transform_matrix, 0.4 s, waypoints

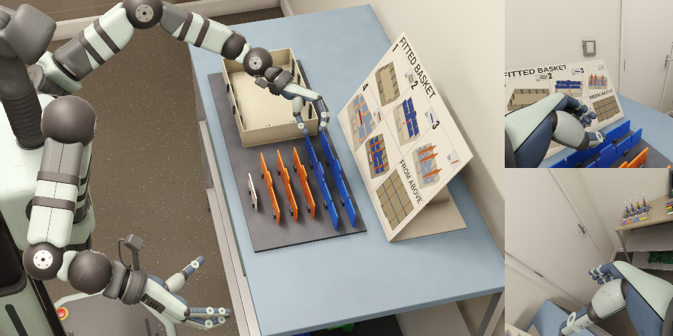R 316 -453 365, 92 30 -26, 20 -92 -34, 81, tips 13 -10 103, 18 89 104, 3 90 105, -11 90 102. L 655 11 180, -1 -74 -68, -97 17 -17, 23, tips 13 -21 105, 18 -56 106, 3 -57 105, -10 -57 102. Base. Camera 226 -1112 1432, 16 63 -76, 96 -27 -2
right matrix: 0.341 0.202 0.918 0.316 -0.255 -0.920 0.297 -0.453 0.905 -0.336 -0.262 0.365; gripper: 0.081; thumb: 0.013 -0.010 0.103; index: 0.018 0.089 0.104; middle: 0.003 0.090 0.105; ring: -0.011 0.090 0.102
left matrix: -0.241 -0.971 -0.014 0.655 -0.654 0.173 -0.737 0.011 0.717 -0.168 -0.676 0.180; gripper: 0.023; thumb: 0.013 -0.021 0.105; index: 0.018 -0.056 0.106; middle: 0.003 -0.057 0.105; ring: -0.010 -0.057 0.102
base: 0.000 0.000 0.000

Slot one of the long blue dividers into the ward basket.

right matrix: 0.342 0.202 0.918 0.316 -0.255 -0.920 0.298 -0.454 0.905 -0.336 -0.263 0.365
left matrix: -0.191 -0.982 -0.008 0.681 -0.737 0.149 -0.659 -0.012 0.648 -0.120 -0.752 0.137; gripper: 0.011; thumb: 0.013 -0.031 0.103; index: 0.018 -0.050 0.104; middle: 0.003 -0.053 0.104; ring: -0.010 -0.055 0.102
